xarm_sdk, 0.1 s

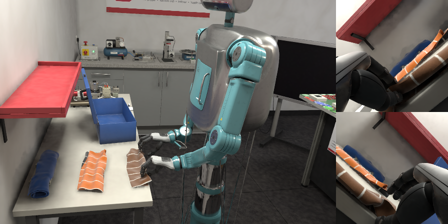R 336 -84 37, 67 2 -74, 74 2 67, 45, tips 15 16 125, 21 77 125, 4 77 125. L 360 103 24, 67 -3 -74, -74 3 -67, 0, tips 15 -39 124, 21 -53 125, 5 -53 125. Base. Camera 512 1192 768, -20 -91 -37, -98 19 6
right.set_servo_cartesian([335.8, -84.2, 36.8, 138.1, 0.0, 91.6])
right.set_gripper_position(402)
right.move_thumb(14.8, 16.4, 124.5)
right.move_index(21.0, 76.7, 125.0)
right.move_middle(4.0, 77.0, 125.3)
left.set_servo_cartesian([360.5, 102.9, 23.9, -137.9, 0.0, -92.6])
left.set_gripper_position(0)
left.move_thumb(14.6, -39.3, 123.6)
left.move_index(20.7, -53.2, 125.2)
left.move_middle(4.6, -52.9, 125.2)
base.move(0.0, 0.0, 0.0)

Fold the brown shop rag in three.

right.set_servo_cartesian([342.4, -79.0, 32.8, 137.8, 0.1, 91.6])
right.set_gripper_position(437)
right.move_thumb(14.8, 14.4, 124.5)
right.move_index(21.0, 79.6, 125.0)
right.move_middle(4.0, 78.9, 125.3)
left.set_servo_cartesian([360.4, 102.8, 23.8, -137.9, 0.0, -92.6])
left.move_thumb(16.9, -55.6, 117.5)
left.move_index(20.5, -41.8, 121.0)
left.move_middle(4.8, -47.4, 122.8)
